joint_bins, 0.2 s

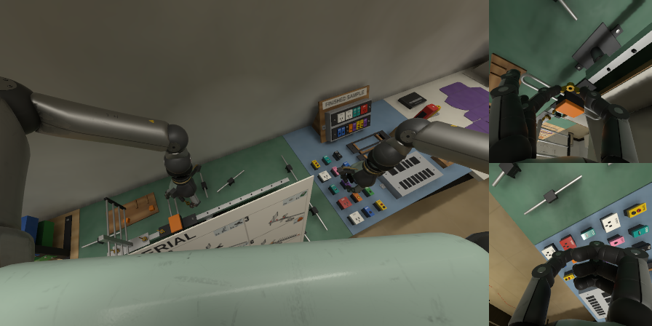R joints 65 78 -92 108 -67 -12 122, 389 -438 183, 0 1 -100, 100 -7 0, 0, tips 0 0 145, 23 11 108, 0 11 108, -23 11 108. L joints 90 30 -126 111 -65 -3 -135, 375 198 172, -18 13 -97, -56 -83 -1, 27, tips 0 23 145, 23 -83 144, 0 -22 146, -23 -78 145. Torso joints 937. Base. Camera 123 -7 849, 52 -3 -85, -7 -100 0

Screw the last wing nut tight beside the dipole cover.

130 129 129 130 125 129 129 0 128 128 128 128 128 128 128 128 128 128 128 128 130 124 127 150 126 117 138 24 128 128 128 128 128 128 128 128 128 128 128 128 124 128 128 128
